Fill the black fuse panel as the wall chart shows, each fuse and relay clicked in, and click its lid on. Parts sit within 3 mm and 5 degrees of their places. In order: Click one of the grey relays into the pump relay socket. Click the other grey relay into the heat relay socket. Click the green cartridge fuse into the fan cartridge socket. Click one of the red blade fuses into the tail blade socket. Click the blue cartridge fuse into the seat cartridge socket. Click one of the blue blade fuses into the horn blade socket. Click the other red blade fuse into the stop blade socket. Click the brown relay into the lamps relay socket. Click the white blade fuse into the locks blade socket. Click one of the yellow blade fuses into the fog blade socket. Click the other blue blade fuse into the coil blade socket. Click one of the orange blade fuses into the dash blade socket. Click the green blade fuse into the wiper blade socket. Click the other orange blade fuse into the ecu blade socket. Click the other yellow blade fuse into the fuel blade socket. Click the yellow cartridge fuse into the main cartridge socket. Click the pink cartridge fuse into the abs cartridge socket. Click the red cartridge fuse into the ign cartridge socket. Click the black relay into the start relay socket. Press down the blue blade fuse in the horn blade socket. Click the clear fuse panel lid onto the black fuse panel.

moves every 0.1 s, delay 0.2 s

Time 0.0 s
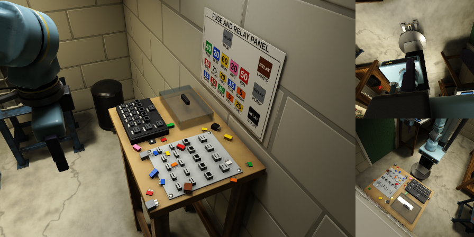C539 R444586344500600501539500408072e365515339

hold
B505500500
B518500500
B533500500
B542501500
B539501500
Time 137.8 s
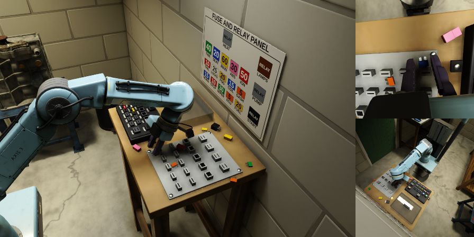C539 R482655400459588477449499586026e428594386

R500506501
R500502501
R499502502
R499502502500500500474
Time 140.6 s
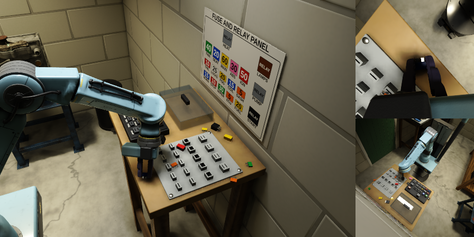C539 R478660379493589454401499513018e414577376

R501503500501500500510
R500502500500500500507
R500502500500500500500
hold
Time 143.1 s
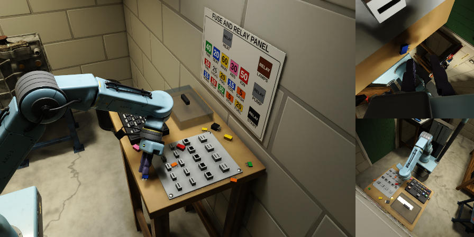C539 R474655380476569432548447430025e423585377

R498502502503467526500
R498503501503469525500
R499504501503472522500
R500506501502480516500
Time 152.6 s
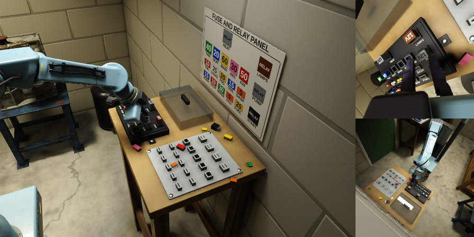C539 R476641431539588527492533406023e398566368

R545501465515523517500
R545502466515523517500
R545503465515522516500
R545504465514522516500
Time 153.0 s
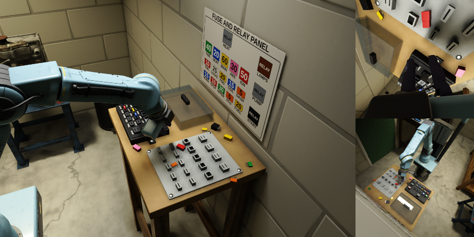C539 R496641415527589537451546426023e411571360

R546504465514522517500
R547505466515523517500
R546506467515523516500
R544506467515523516500
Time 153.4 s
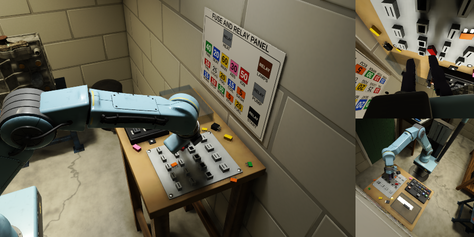C539 R513642402520586547423543453023e427582353

R543508468515522516500
R542509470514522516500
R537512475514521515500
R533515478513521515500
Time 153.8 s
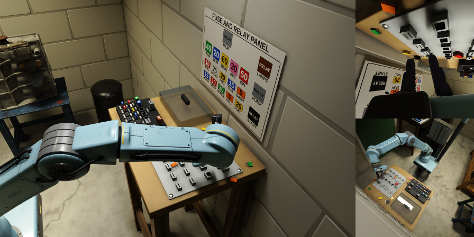C539 R535645385517578561403525496023e443598346

R524515484511517512500
R513516492508511508500
R505511497504506504500
hold
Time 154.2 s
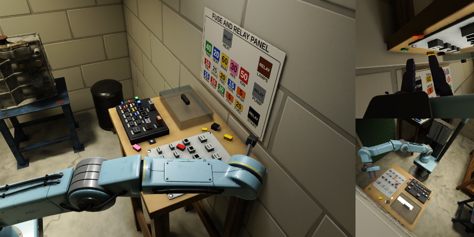C539 R547651377520570569403502525023e455619342

hold
hold
R500501501501500499500
R498503501506500498500
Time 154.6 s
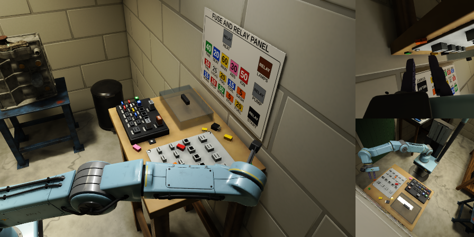C539 R548653376521569570404499529023e456621341

R497505500511500497500
R497508500513500496500
R498509501512500496500e498498480
R499510501508500498500
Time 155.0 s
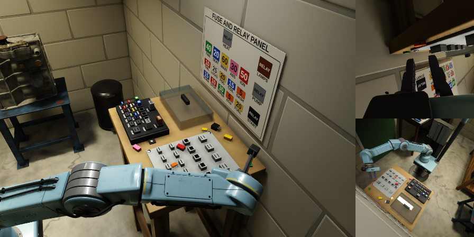C539 R547655376523560577404500529023e454618338

R500511500
R500509501
R499506499
R498504500
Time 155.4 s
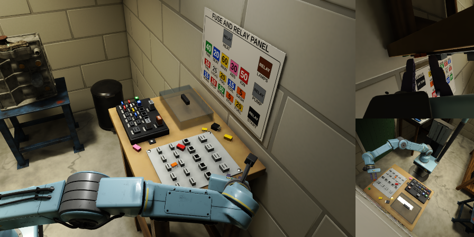C539 R547659377525552582404500529023e454618332

R498502501
hold
hold
R499502502499499500478
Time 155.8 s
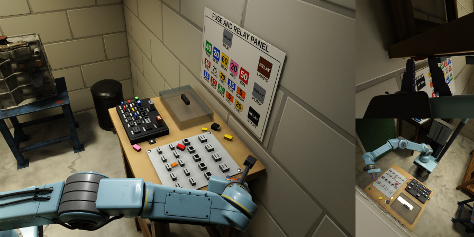C539 R546660377525552582404500529022e454618331

hold
R499502501500500500500
hold
hold
hold
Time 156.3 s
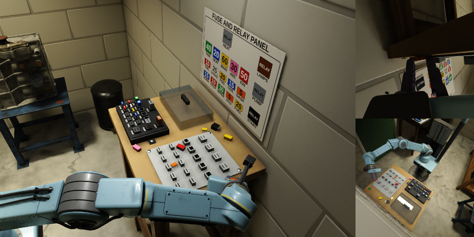C539 R546660377524552582404500529019e453618331

hold
hold
R501494501
R498486501499499500500
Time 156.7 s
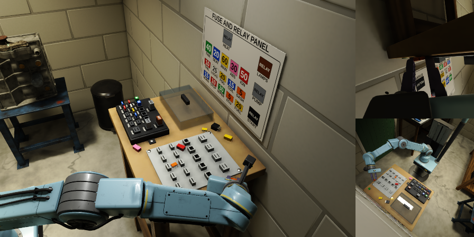C539 R546660377525552582404500529018e453618331

R484480500500491500500
R468482498500483500500
R452487497500478500500
R440491497500475500500
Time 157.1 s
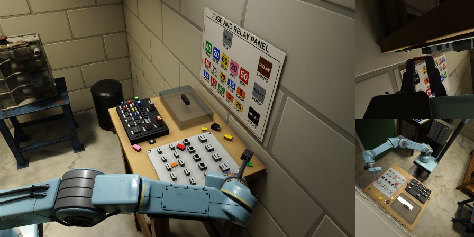C539 R543655377520552583403500524018e452615331

R435495495500474500500
R433499494500474501500
R433501495500474501500e481478486
R435504495500474501500e483482487
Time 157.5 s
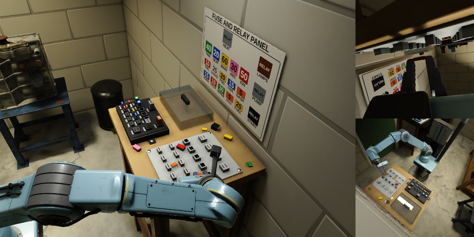C539 R516651376488552585401501485018e445604326

R439507494500475500500e486485490
R446511495499477500500e490490494
R464514496499482501500
R482516498500488501500
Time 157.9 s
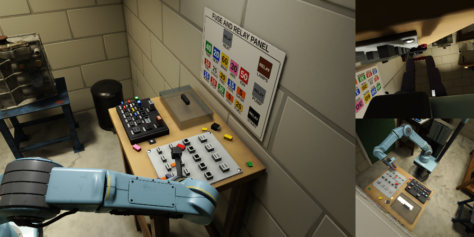C539 R489653374459552575413502451018e437595321

R493514498
R497509500500498500500
R500505500
R501504500500500500510
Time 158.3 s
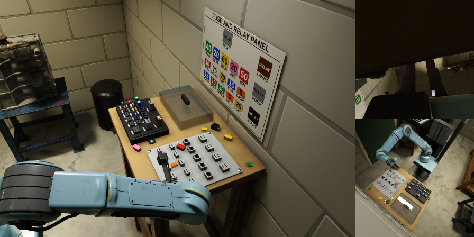C539 R482659373448552568421501439018e437596320

R500502500500500500507
hold
hold
hold
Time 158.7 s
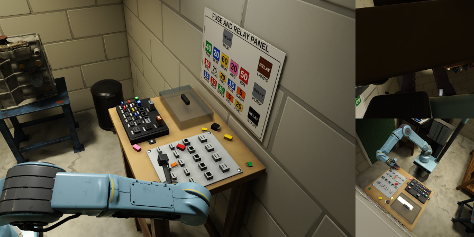C539 R482660373448552567421501439025e438597320

hold
R501500501497500497500
R502498502494499495500
R501498503493499494500
R500499502493499494500
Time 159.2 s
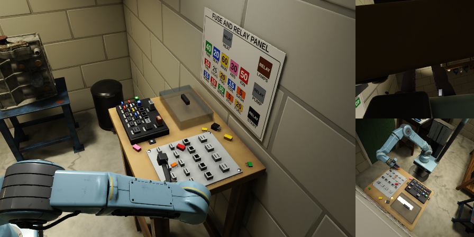C539 R482660373449554567421501439025e438596320

R499502500
R500503500498500499500
R500503499
R498501499
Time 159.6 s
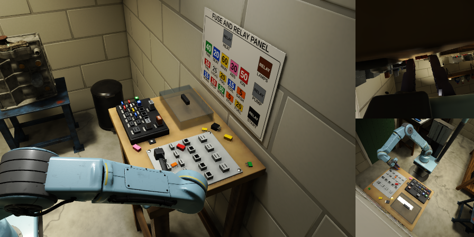C539 R482660374452564561422501437025e436592324

hold
R499501499500500500476
hold
hold
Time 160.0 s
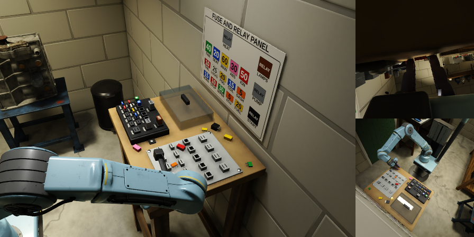C539 R482660374452564560422501438024e435592324

hold
hold
hold
hold
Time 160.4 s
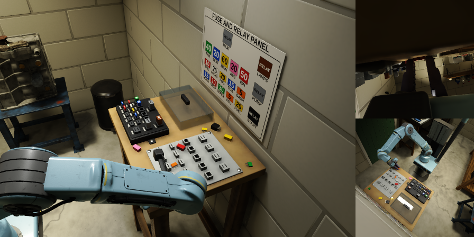C539 R482660373452564560422501438018e435592324

hold
R500494500
R500487502500499498500
R497481508498494490500
R494480517495488481500
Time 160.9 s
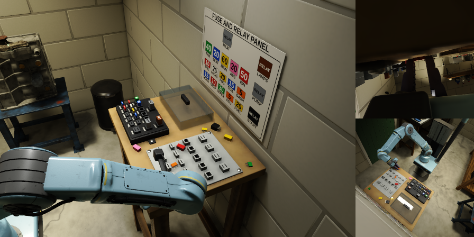C539 R482659373452564560422500438018e435592324

R490480531493484474500
R488484540493482471500
R486487546492480469500
R486489547492481469500
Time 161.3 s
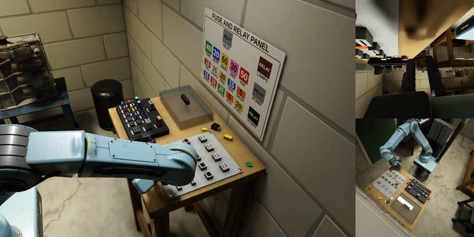C539 R480652379459575552431512428018e427582331

R486490549493481469500e468478527
R486492549493481469500e470482526
R487493550493481469500e471485528
R486493551492481469500e472488529
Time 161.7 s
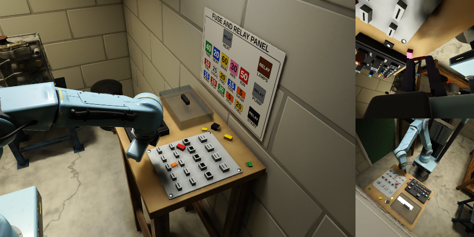C539 R473646401490594532469527409018e413571344

R488495548493482470500
R488496546493483471500
R490498541493484472500
R491499535494484473500
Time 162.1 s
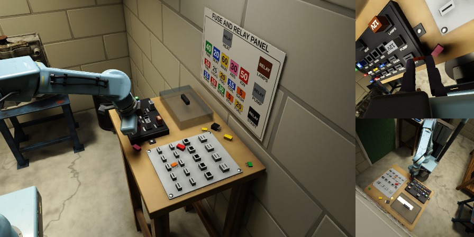C539 R467644423526594523508522403018e402566356

R494502526495487478500
R497507514497492486500
R500508505498495493500
R500505501499498497500
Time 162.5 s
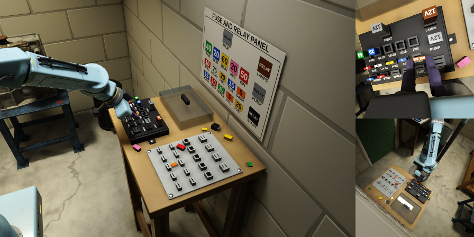C539 R464643437552582524534506406018e393565367

hold
hold
hold
hold
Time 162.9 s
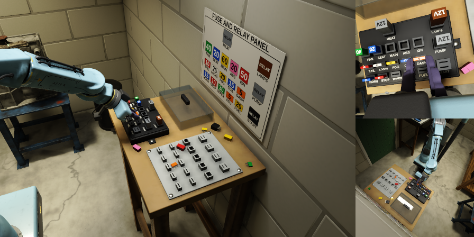C539 R463646440559577526540500408018e393565370

R500504500
R500508500
R500509500
R500508500
R500507500
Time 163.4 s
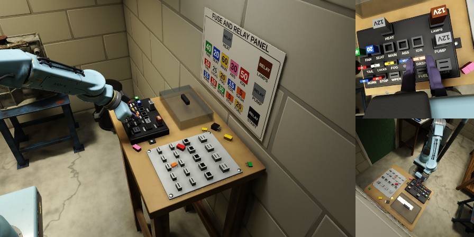C539 R463647439559577526540500408018e393565370

R501506500
R500505500
R500506500
hold
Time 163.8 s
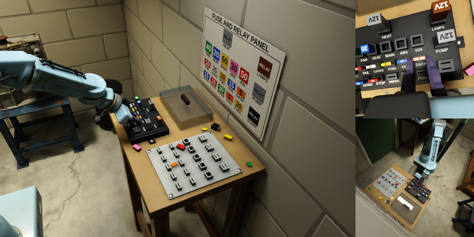C539 R463650440559577526540500408018e394566372

hold
hold
R500508500
R500511500500500502500
R501514500499500503500
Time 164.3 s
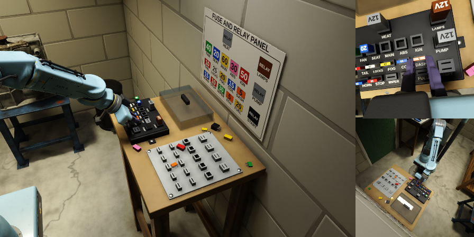C539 R463650440560576526540500408018e393566372

R501516500
R501519501
R501521501499500504500
hold
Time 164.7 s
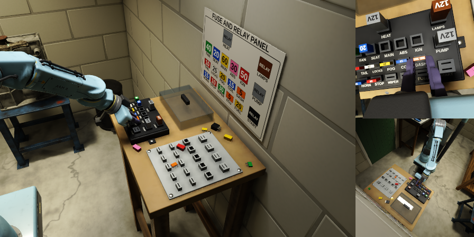C539 R463651439560576526540500408018e394566372

R501516500
R501511500
R500507500499500503500
R500503500500501502500
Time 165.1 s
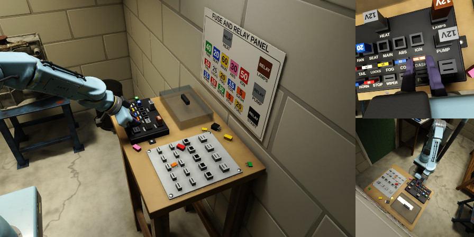C539 R463652440560576526540500408018e394566373

R500500500500501501500
hold
hold
R500500500500500500510
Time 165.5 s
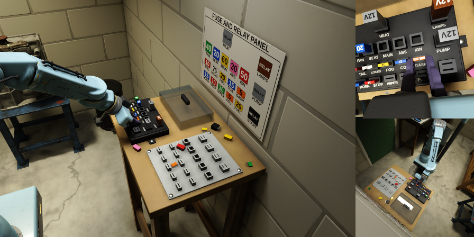C539 R463652440559577526540500408018e394567373

R500500500500500500505
hold
hold
hold
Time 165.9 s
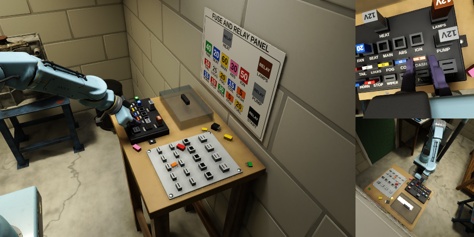C539 R463652440559577525540500408028e394566373

hold
R497485499
R496472498499498499500
R502474494492491498500
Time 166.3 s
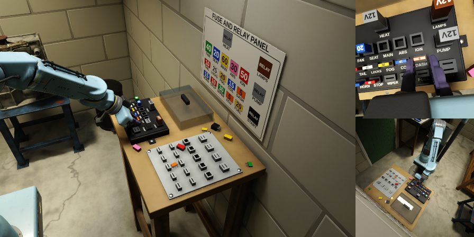C539 R463652440558577525540500408023e394566373

R513486491485483497506
R524493486481479496500
R531495483480477495500
R536497481479477495500
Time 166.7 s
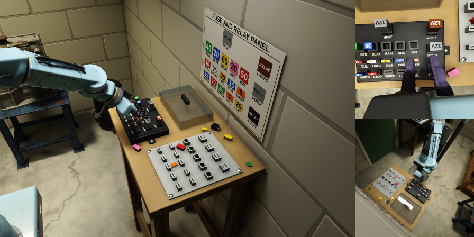C539 R465643437557578524551489415024e393565367

R539498479478476495500
R542498478478475495500e531512487
R546499476477474494500e533514486
R548500475477474494500e532515489
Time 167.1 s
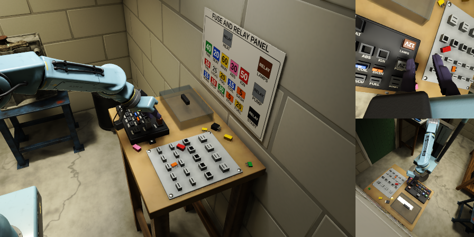C539 R482641428555581518576459450029e402567363

R549501475476473494500e531517491
R551502474475473494500e531519492
R553503473475473494500e532522492
R551503474476473494500
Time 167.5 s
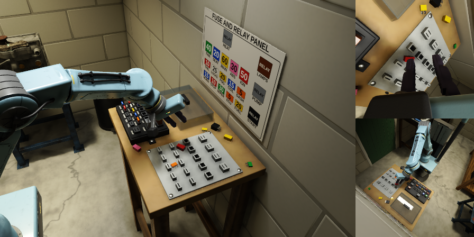C539 R500641419556582512583444492029e416574358

R552504474475472494500
R552505474475472494500
R551506475475472494500
R551506475475472493500
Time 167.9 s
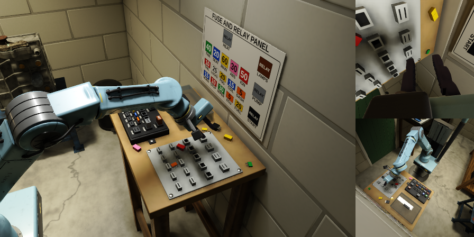C539 R526642405560580505567447552029e430584355

R549508476475473493500
R547509478475473494500
R542512480476473494500e526537494
R537515483477474494500
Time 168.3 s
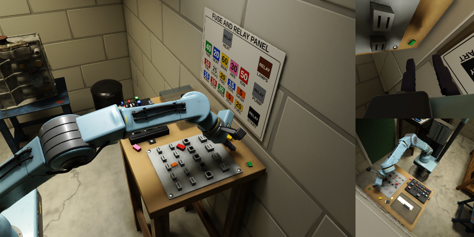C539 R547645394566575502534469589029e442598353

R525516488482480496500
R512515496489487497500
R504509499495494498500
hold
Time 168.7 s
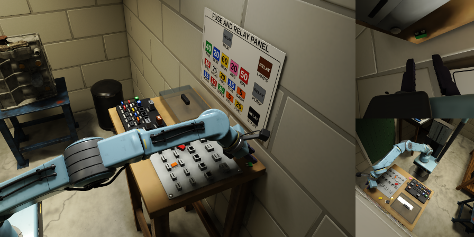C539 R560651388570572502503494600029e451612352

hold
R500500500500500500500
hold
R500501500500500500497
R499506504500498500500
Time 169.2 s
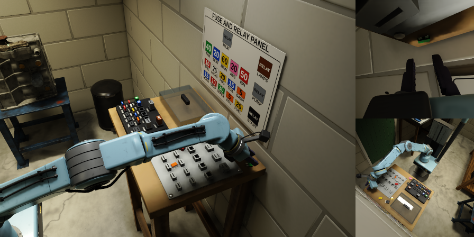C539 R561653388571571503497499600029e452613351

R498512507500495500500
R498515506500496500500
R499513502
R500510501
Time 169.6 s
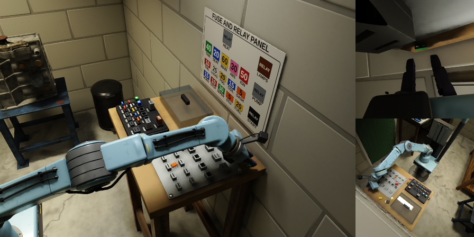C539 R561657390571571506493499600026e452614351

R500507500
R500503501
R500501502
hold
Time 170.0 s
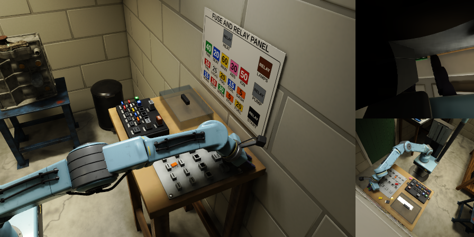C539 R561660390571570506493499600026e453615350

hold
R500501501500499500475
hold
hold
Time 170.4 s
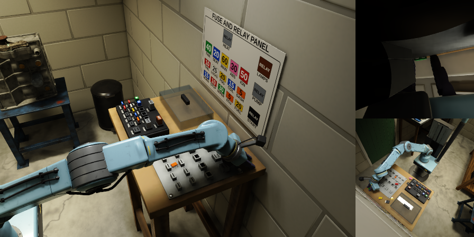C539 R561660390571570506493499600025e453615351

hold
hold
hold
hold
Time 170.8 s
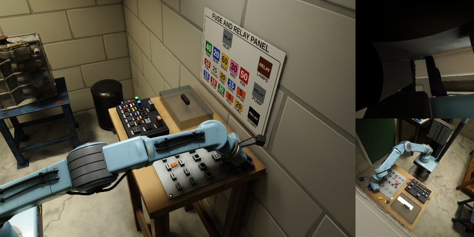C539 R561660391571570507492499600018e453615350

hold
R500494499
R498486499500502501500
R485481499500507500500
R470483497500514500500
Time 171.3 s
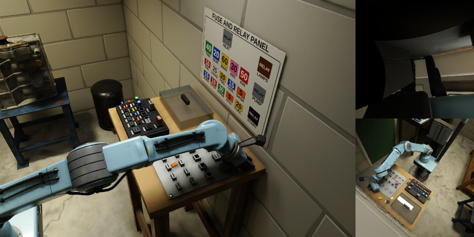C539 R561660391571570507492499600018e453614350

R455486495500517500500e471454504
R447492494500518500500e466454504
R442495492500518500500e464456507
R440496493500518501500e464461510
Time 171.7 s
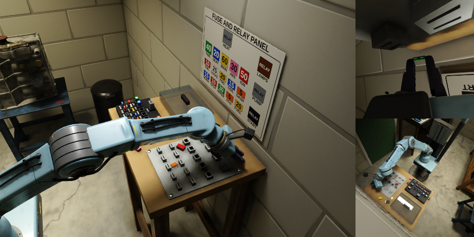C539 R549653390571571495509499600018e444600352

R438498494499519501500e465467511
R438500494499519501500
R438501494500518501500
R437502494500518500500
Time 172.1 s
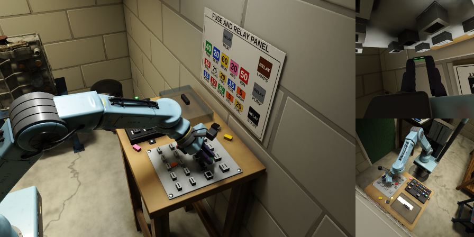C539 R523651387567571476535499594018e429583355

R438504495500518500500
R439506495500519501500
R441508495500519501500
R447510496499518501500e487494506
